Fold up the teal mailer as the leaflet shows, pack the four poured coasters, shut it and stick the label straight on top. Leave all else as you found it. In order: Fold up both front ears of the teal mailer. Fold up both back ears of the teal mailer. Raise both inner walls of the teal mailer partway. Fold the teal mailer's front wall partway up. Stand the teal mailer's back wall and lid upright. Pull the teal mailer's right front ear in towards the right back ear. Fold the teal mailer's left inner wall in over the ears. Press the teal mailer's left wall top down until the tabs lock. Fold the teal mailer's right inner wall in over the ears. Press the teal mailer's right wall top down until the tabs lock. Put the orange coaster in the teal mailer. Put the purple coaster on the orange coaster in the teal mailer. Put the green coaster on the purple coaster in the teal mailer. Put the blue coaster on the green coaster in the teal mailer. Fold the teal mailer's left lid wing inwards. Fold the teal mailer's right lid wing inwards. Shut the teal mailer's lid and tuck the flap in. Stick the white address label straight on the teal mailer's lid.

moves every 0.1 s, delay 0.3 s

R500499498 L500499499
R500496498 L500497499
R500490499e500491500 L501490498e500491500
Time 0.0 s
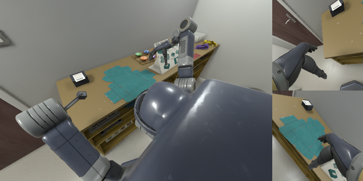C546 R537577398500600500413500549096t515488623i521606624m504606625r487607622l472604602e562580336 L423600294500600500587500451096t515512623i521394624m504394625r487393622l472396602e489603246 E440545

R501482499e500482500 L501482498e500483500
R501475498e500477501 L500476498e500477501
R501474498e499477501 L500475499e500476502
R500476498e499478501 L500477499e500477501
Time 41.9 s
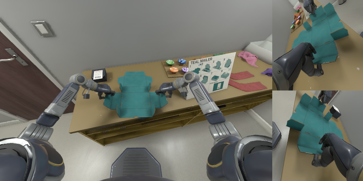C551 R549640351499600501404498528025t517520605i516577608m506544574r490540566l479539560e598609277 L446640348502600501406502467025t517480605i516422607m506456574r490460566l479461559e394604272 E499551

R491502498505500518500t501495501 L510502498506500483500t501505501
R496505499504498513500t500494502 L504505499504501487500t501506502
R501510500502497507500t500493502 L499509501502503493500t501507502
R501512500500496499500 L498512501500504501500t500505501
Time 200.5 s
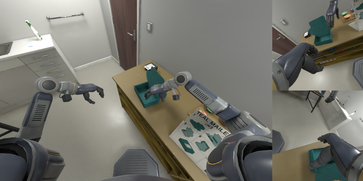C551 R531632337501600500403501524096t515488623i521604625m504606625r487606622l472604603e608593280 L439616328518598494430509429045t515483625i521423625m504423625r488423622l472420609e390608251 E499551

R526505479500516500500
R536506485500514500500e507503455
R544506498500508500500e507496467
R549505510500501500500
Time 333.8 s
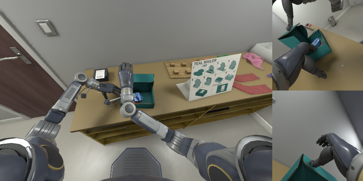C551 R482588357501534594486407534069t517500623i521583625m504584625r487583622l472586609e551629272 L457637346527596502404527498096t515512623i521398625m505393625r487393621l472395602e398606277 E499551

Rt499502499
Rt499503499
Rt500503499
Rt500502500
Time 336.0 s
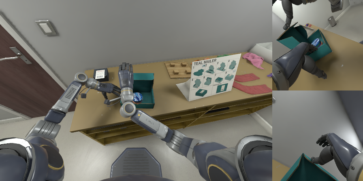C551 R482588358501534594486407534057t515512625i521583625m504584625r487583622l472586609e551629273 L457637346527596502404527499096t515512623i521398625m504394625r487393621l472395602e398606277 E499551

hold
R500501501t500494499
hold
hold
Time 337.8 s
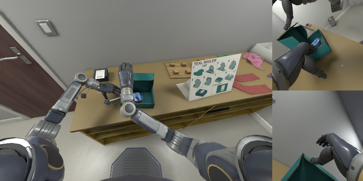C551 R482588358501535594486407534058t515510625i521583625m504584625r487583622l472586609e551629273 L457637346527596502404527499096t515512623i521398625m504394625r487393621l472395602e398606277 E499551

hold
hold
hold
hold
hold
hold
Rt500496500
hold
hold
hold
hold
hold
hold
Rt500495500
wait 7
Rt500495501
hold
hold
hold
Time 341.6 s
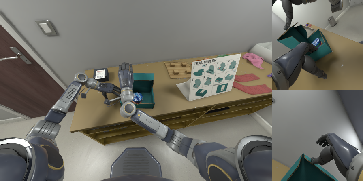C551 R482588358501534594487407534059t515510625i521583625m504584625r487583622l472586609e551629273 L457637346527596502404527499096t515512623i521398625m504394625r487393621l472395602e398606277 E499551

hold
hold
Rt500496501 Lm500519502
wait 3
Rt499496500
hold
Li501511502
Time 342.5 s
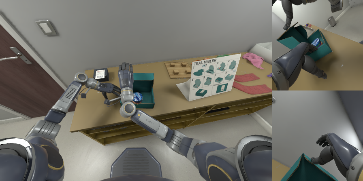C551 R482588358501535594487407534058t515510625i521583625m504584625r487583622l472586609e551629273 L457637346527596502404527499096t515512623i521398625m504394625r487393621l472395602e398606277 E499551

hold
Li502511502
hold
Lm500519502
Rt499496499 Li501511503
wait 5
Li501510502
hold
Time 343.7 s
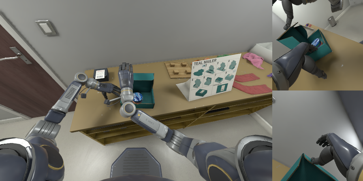C551 R482588358501535594487407534058t515510624i521583625m504584625r487583622l472586609e551629273 L457637346527596502404527499096t515512623i521398625m504394625r487393621l472395602e398606277 E499551

Rt500496500
hold
hold
Rt499497501
hold
hold
hold
hold
hold
hold
Rt500496499
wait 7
Rt499496500
hold
hold
R500503502492500500500
R500505504485501500500
R500504505482500500500t499495500
R500505506481500500500
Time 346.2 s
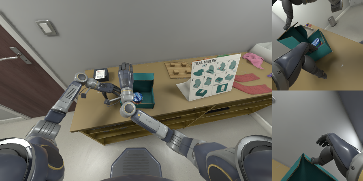C551 R482588358501536593487408536058t515511624i521583625m504584625r487583622l472586609e550628273 L457637346527596502404527499096t515512623i521398625m504394625r487393621l472395602e398606277 E499551

R500505507481500500500
R500505507481500500500
R500505506481500500500
R500506506481500500500
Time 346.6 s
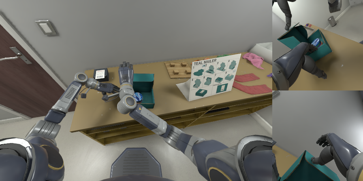C551 R482590359501557582487418556057t515511624i521583625m504584625r487583622l472586609e547626279 L457637346527596502404527498096t515512623i521398625m504394625r487393621l472395602e398606277 E499551

R500506507481500501500
R501507507481500501500
R500507506482500500500t500496501
R500507506482500500500
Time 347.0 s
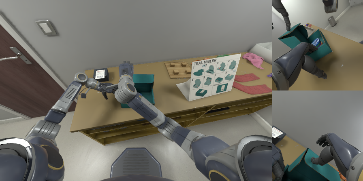C551 R482593361501578563487438577058t515510624i521583625m504584625r487583622l472586609e541620287 L457637346527596502404527499096t515512623i521398625m504394625r487393621l472395602e398606277 E499551

R501507506482500500500
R501507505482500500500t500502500i500496500m500496500r500496500l500494500 Lm500520501
R500508505482500501500t500508499i500495500m500495500r500495500l500493500
R500508502483500501500t500509499i500495500m500495500l500493500
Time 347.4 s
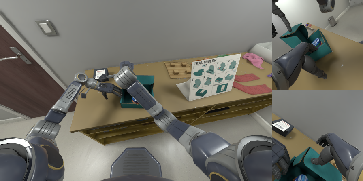C551 R482596362501592538487462592061t515507625i521583625m504584625r487583622l472586609e535613294 L457637346527596502404527499096t515512623i521398625m504393625r487393621l472395602e398606277 E499551

R500510491492500500500t500510500i500495500m500495500r500495500l500495500
R500512480502500500500t501504500i500495500m500495500r500495500
R500515474508500500500t501504500
R501517474511500500500t501501500i500499500m500499500e515527477
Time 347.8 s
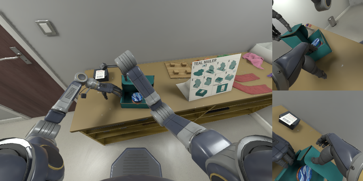C551 R482599363500599511487489599052t514512624i521579625m504579625r487579622l472580609e531606300 L457637346527596502404527499096t515512623i521398625m504394625r487393621l472395602e398606277 E499551

R501518475512500500500t501506500i500497500m500499500r500495500l501496500
R500519476512501500500t501510499i500495499m500498499 Lm499520502
R500521478512501500500t501511498i500494499
R500522481512500500500t500508499m500497500r500497500l500497500
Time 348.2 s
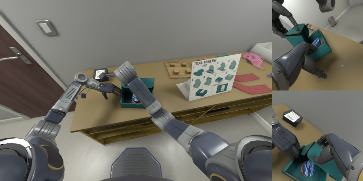C551 R482605352500598521487479597043t515518624i521575626m504575625r487574622l472576609e536617290 L457637346527596502404527498096t515512623i521398625m504394625r487393621l472395602e398606277 E499551

R500523484511500500500t500505499
R500523486510500500500t500503500
R500515492507500500500t500502500i500497500m499500500
Rt499502500i500499500m500501500
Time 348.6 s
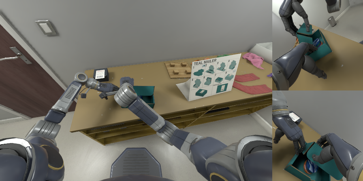C551 R482612344500594535488465593037t516522624i521574625m504573624r487570622l473572609e541624280 L457637346527596502404527499096t515512623i521398625m504394625r487393621l472395602e398606277 E499551

R500502501t499501500
hold
Rt499501500 Lm500519502
Rt499501500i500500501
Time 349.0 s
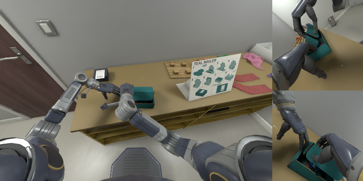C551 R482618341501590544488456589038t516520624i521573625m504572625r487568622l473571609e545629272 L457637346527596502404527498096t515512623i521398625m504394625r487393621l472395602e398606277 E499551

Rm500501500
Rt499501500
hold
Ri500499499
Rt499500500
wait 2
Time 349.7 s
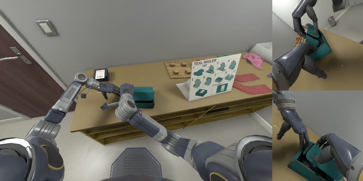C551 R482618340501590544488457589041t515518625i521574625m504574625r487568622l473571609e545629272 L457637346527596502404527499096t515512623i521398625m504394625r487393621l472395602e398606277 E499551

hold
Rt500501500
hold
hold
Rt499502500
Ri500499500
hold
hold
hold
hold
Rt499501500
hold
hold
hold
hold
hold
Lm500520501
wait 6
Lm501519502
hold
hold
hold
hold
hold
Lm500520502
hold
hold
hold
Rt500501500
hold
hold
hold
hold
Lm499520502
hold
hold
hold
hold
hold
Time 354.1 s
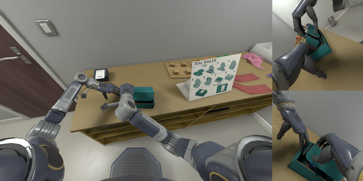C551 R482618340501590544488456589041t516517625i521573625m504574625r487568622l473571609e545629272 L457637346527596502404527498096t515512623i521398625m504394625r487393621l472395602e398606277 E499551

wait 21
Lm500519501
hold
hold
hold
Lm500519502
hold
hold
hold
hold
hold
hold
hold
hold
hold
hold
hold
hold
Li500511502
hold
hold
hold
hold
hold
hold
hold
Li501511503
hold
hold
hold
hold
Li501510502
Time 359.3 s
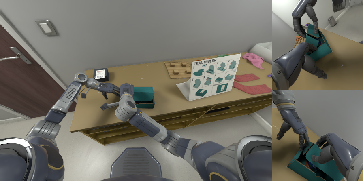C551 R482618340501590544488456589041t516517625i521573625m504574625r487568622l473571609e545629272 L457637346527596502404527498096t515512623i521398625m504393625r487393621l472395602e398606277 E499551

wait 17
R500506500503500500500t499504499i500499500m500499500
R500512498505500500500t500508499i500497500m500498500
R500514497507500499500
R500513497507500499500
R501513497507500500500i500497499
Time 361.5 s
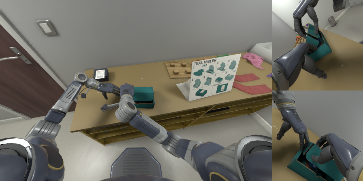C551 R482619340501589546488454588040t516518624i521573625m504574625r487568622l473571609e545629270 L457637346527596502404527498096t515512623i521398625m504394625r487393621l472395602e398606277 E499551

R501513497507500500500
R500513496506500500500
R500512496504500500500
R504508496497500500500i500496500
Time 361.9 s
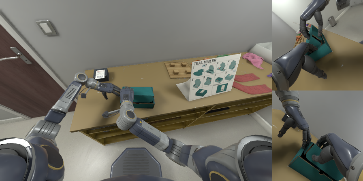C551 R482623339501583555488445583038t516519624i521573625m504572625r487568622l473571609e549632263 L457637346527596502404527498096t515512623i521398625m504394625r487393621l472395602e398606277 E499551

R506505497489500500500
R505506498485500500500t499504499m500498499
R503509497483500500500t499501499i499496499m500498499
R502511497482500499500t499499500i499497500m500498500 Lm500520501
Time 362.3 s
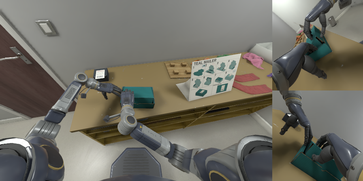C551 R483626336501583556488445582037t516522624i521574625m504574625r487569622l473571609e551633257 L457637346527596502404527498096t515512623i521398625m504393625r487393621l472395602e398606277 E499551

R501510498483500500500t500496501i499499500r500505500l500504500
R500509499485500500500 Li500511502
R500506499490500500500t500498501i500499500m499499500
Lm500520501
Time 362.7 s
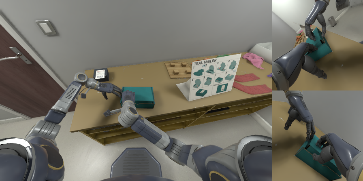C551 R484630335501594535487466593034t515524623i521573625m504573625r487569622l473571609e549632263 L457637346527596502404527499096t515512623i521398625m504393625r487393621l472395602e398606276 E499551

hold
R500500500m500498500 L500500500500500500500
hold
Li500509502
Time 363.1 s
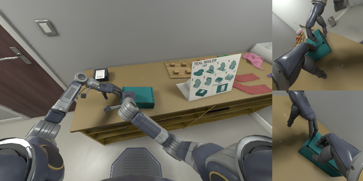C551 R484632334500597524488476596037t515521625i521573625m504574626r487573622l473575609e547630267 L457637346527596501404527499096t515512623i521398625m504394625r487393621l472395602e398606277 E499551

Rm500499500 Lm500510500
Li499505501m500508500
Li499503500m500507500
Li499502500m500505500
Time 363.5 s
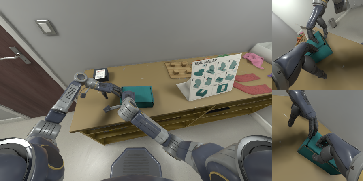C551 R484632334500597524488477596036t515521625i521572625m504572626r487573622l473575609e547630267 L458636346530596501404530499093t515512623i521406627m504402626r487393621l472395602e399607276 E499551

Rm501499499 Li499502500m500504500
Li499503501m500502500
Rm501500500 Lm500501500
Rm500501501 Li499503501m500501500
R501501499499500500500 Li499501500m500500501
R501503499496500500500m499501500 Li499501500m500499500
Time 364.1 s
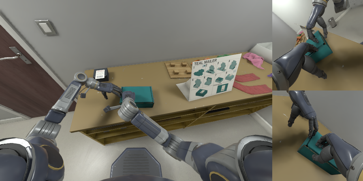C551 R484632334500597524488477596036t515521625i521572625m504571625r487573622l473575609e547630267 L458636346529596501404529499095t515512623i521404627m504400626r487393621l472395602e399606276 E499551

R501506499494499500500 Li499500500m500498500
R501508500493499500500 Lm500498500
R501508499494500500500 Li499500500m500497500
R501505499
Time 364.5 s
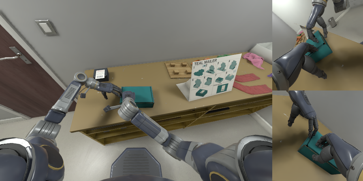C551 R484632333500598521488479597036t515521625i521572625m504572625r487573622l473575609e546630268 L457636346528596501404528499096t515512623i521403627m504399626r487393621l472395602e399606276 E499551

R501505499i501500500 Li500500499m500497499
Li500499499
Lm500498499
Rm501500500
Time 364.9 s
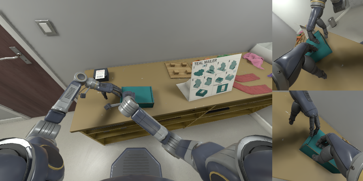C551 R484634333500599515487485598037t515521625i521573625m504573625r487573622l473575609e546630269 L457636346528596501404528499096t515512623i520401626m504396626r487393621l472395602e399606276 E499551

Li500501501
Li500502501
Rm500500501 Li500503501
hold
Ri500500501 Li500503500
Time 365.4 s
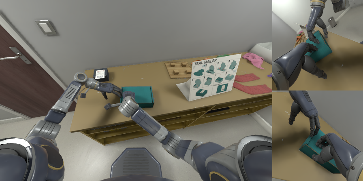C551 R484634334500599515487485598036t515521625i521573625m504573625r487573622l473575609e546630269 L457636346528596501404528499096t515512623i521400625m504393625r487393621l472395602e399606276 E499551

Li499503501
Li499504501
Li499505501
Li500503500
Rm499501500
Li500504501
Li500506502
hold
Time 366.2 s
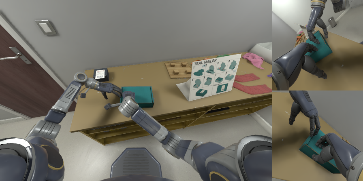C551 R484634334500599515487485598036t515521625i521572626m504572625r487573622l473575609e546630269 L457636346528596501404528499096t515512623i521402626m504393625r487393621l472395602e399606276 E499551

Li500504501
hold
Li499502500
Rm501500500 Li499501500
hold
Ri500500499
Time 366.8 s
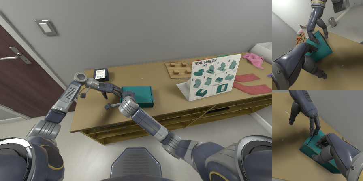C551 R484634334500599515487485598037t515521625i521572626m504573625r487573622l473575609e546630269 L457636346528596501404528499096t515512623i521402626m504393625r487393621l472395602e399606276 E499551

hold
hold
Li500502500
Ri500500501
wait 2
Li500503501
hold
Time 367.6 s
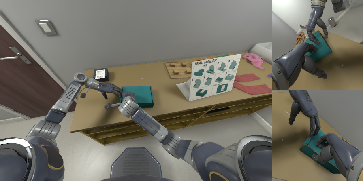C551 R484634334500599515487485598037t515521625i521573625m504573625r487573622l473575609e546630269 L457636346528596501404528499096t515512623i521401626m504393625r487393621l472395602e399606276 E499551

Rm499499501 Li500504501
Li500505501
hold
Li500505501
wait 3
Ri501501500 Li499505501
hold
hold
Rm501500500 Li499506501
hold
hold
Li500505501
hold
Ri499499501
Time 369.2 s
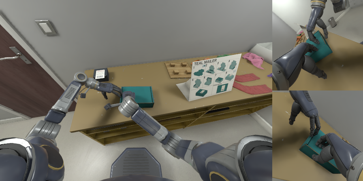C551 R483634334500599515487485598037t515521625i521573626m504573625r487573622l473575609e546630269 L457636346528596501404528499096t515512623i521403626m504393625r487393621l472395602e399606276 E499551

hold
hold
Rm499500500 Li500506501
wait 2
R507487499498499500500i500500499 L497485500500499501500
R514470498498497500500t500497500i500503499m500503500r500503500l500503500 L492469501500497500500t500491501m500505500r500505500l500503502
R528470497498493501500t500488500i500511499m500511500r500511500l500512500 L484466503501492496500t500484501i500507499m500513500r500513500l500509505e489492494
R542483494498490502500t500480500i500519500m500518500r500518500l500516500 L477475505501488493500t500485501i500504498m500513500r500513500
R550491494498489503500t500475500i500525501m500524500r500522500l500519497 L473482506501486492500t500487500i500504498m500513500r500513500l500509504
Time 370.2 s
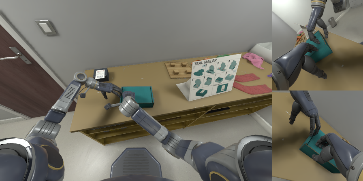C551 R484632333499599514487486598037t515521625i521573626m504573625r487573622l473575609e546629270 L457634346528596501404528498096t515512623i521407627m504393625r487393621l472395602e398606276 E499551

R551493495498488503500t500477498i500519500m500524500r500521499l500516494 L473486507501486491500t500487500i500507499m500513500r500513500l500510503
R550494496498488503500t500485498l500513494 L473487508501486491500t500486500i500512500m500512500r500513500l500510502
R549494496497488502500i500506498r500509499l500507496 L473488508501486492500t500487500i500512500m500512500r500512500l500512501
R549494495497488502500l499506497 L473488508502486492500t500490500i500512500m500512500r500512500l500513500e497504486
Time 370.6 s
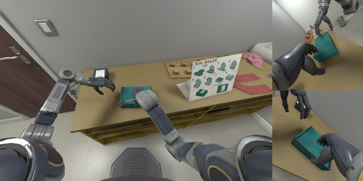C551 R500623331495599511474488596073t515503625i521592626m504590626r487591622l472592608e551631265 L448622349536593508408536484070t515496624i521413625m504407625r487407621l472404607e395605271 E499551

R549494495498487503500 L476488507502487492500t500491500i500511500m500512500r500512500l500513500
R549494495498487503500 L485492504501491495500t500491500i500505500m500512500r500512500l500512500
R550494495497488502500 Lt500498500i500504500m500505500r500505500l500506500
R550494495497488502500 Lt500497500m500505500r500504500l500505500
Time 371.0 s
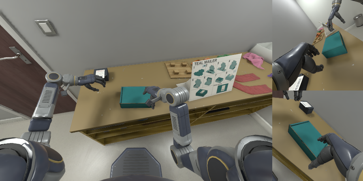C551 R524620329488599505456490589096t515488623i521604625m503606626r487606621l473602603e556632259 L434616353546587520421550464038t515479624i521428625m504424625r487425621l472422609e394608264 E499551

R548494496497488503500 Lt500498499i500503499m500499500
R543494496498489503500e528491513 Lt501490498i500506499m500502500
R538495496498490502500e540489504 Lt500498500i500501500
R531497496498492501500e539489498 Lt500493498i500504499m500503499
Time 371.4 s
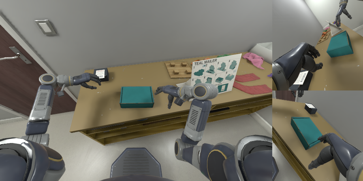C551 R543618328485599500442491581096t515488623i521605625m504606626r487606621l472605602e560631264 L432615354548585523425553460026t515474624i521434625m504432625r487433621l472430609e394608263 E499551

R517498497e522494498 Lt499504501i501497501m500501500
R505499499
hold
Li500499500
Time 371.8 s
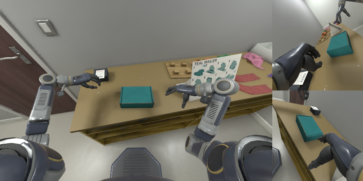C551 R559616326482598495431491572096t515488623i521605625m504606626r487606621l472605602e575627266 L432615354547585522425552460018t516469624i521437625m504434625r488434621l472432609e394608263 E499551

hold
hold
R500500498
hold
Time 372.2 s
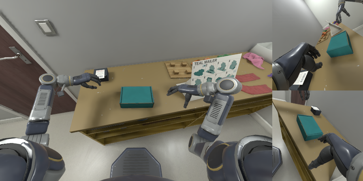C551 R560616326481598494430491571096t515488623i521605625m504606626r487606621l472605602e576626266 L432615354547585522425552460022t515472624i521435625m504435625r488434621l472432609e394608263 E499551

R500500498
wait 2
R500499499
hold
L502498502501499500500
L504497506502498499500e499498501
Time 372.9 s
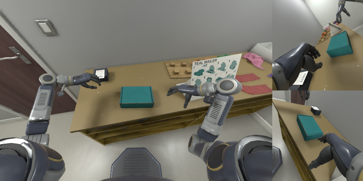C551 R560616326481598494431491571096t515488623i521605625m504606626r487606621l472605602e576626266 L432615354547585522425552460022t515472624i521435625m504435625r488434621l472432609e394608263 E499551

L506496509503496499500e498497500
L507495513505494498500e498497500
L508494516506493498500e498498500
L509493519507492497500e497498500
L511491521508491497500e497497500
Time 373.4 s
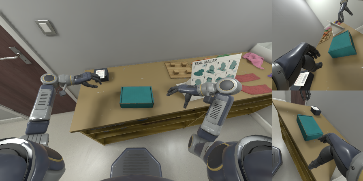C551 R560616326482598494430491571096t515488623i521605625m504606626r487606621l472605602e576626266 L433614357547584526426554459022t515472624i521435625m504435625r488434621l472432609e393608263 E499551

L511490522508489496500e498497499
L510490522508487495500e498497499
L509490522509486495500e497497499
L508490521509486495500e497497499
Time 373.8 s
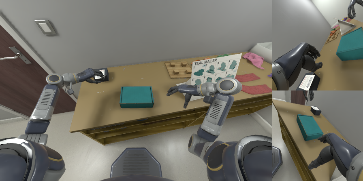C551 R560616326481598494431491571096t515488623i521605625m504606626r487606621l472605602e576626266 L437611366547579540434561457022t515472624i521435625m504435625r488434621l472432609e392606263 E499551

L505491519508485494500e497497500
L502493518506483494500e497496500
L500495516506482494500e497496500
L497497512505482494500e497496500
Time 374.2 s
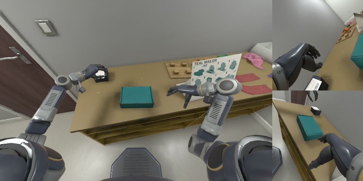C551 R560616326481598494431491571096t515488623i521605625m504606626r487606621l472605602e576626266 L441607377542570558447571453022t515472624i521435625m504435625r488434621l472432609e390605263 E499551

L494500509504482495500e497497500
L491503506503482496500e497496501
L489506503502481496500e497496501
L487507500501482496500e498496501
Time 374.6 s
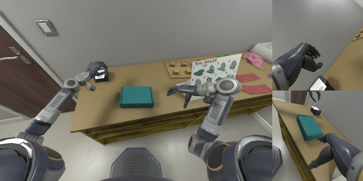C551 R560616326482598494431491571096t515488623i521605625m504606626r487606621l472605602e576626266 L440604385531561573467579448022t515472624i521435625m504435625r488434621l472432609e389603262 E499551

L486510497499483497500e498496501
L485511495499483498500e498496501
L485512492499484499500e498496501
L486512491498486499500e498496501
